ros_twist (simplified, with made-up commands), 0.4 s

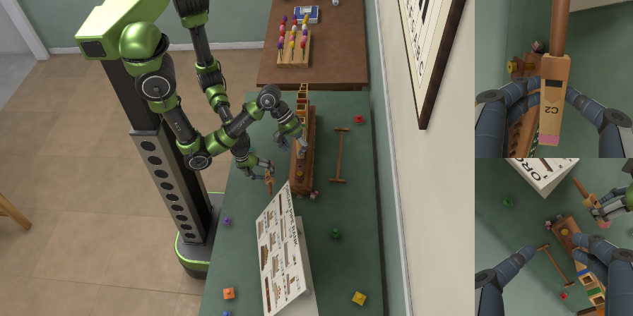R 469 -147 357, 5 -1 -100, -88 47 -5, 46, tips 0 -32 145, 12 31 147, -12 31 147. L 352 -96 126, 70 0 -72, -70 -18 -69, 21, tips 0 19 144, 12 -20 146, -12 -20 146. Base. Camera 583 -1117 1481, -21 62 -76, 98 16 -14

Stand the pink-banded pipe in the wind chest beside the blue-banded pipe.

right_twist: {linear: {x: 0.000, y: 0.000, z: 0.000}, angular: {x: 0.00, y: 0.00, z: 0.00}}
right_gripper: {position: 0.046}
right_thumb: {thumb_x: 0.000, thumb_y: 0.000, thumb_z: 0.000}
right_index: {index_x: 0.000, index_y: 0.000, index_z: 0.000}
right_middle: {middle_x: 0.000, middle_y: 0.000, middle_z: 0.000}
left_twist: {linear: {x: 0.064, y: -0.010, z: 0.060}, angular: {x: 0.59, y: -0.54, z: -0.71}}
left_gripper: {position: 0.007}
left_thumb: {thumb_x: 0.000, thumb_y: 0.000, thumb_z: 0.000}
left_index: {index_x: 0.000, index_y: 0.000, index_z: 0.000}
left_middle: {middle_x: 0.000, middle_y: 0.000, middle_z: 0.000}
cmd_vel: {linear: {x: 0.000, y: 0.000}, angular: {z: 0.000}}
